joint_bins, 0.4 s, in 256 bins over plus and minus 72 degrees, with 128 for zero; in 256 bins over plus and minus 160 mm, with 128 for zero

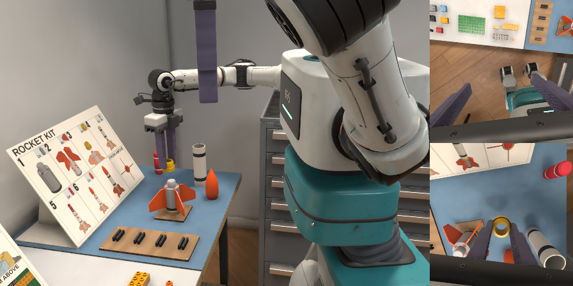R joints 72 65 -70 102 -97 95 67, 448 -358 116, 1 -1 -100, -52 -85 0, 35. L joints 144 38 -90 99 -40 114 -109, 301 168 472, 0 0 -100, 0 -100 0, 128. Torso joints 347. Base. Camera 292 736 590, 0 -93 -35, -100 1 -3

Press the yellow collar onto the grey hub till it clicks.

134 113 131 141 132 140 155 44 128 128 128 128 128 128 128 255 128 128 128 128
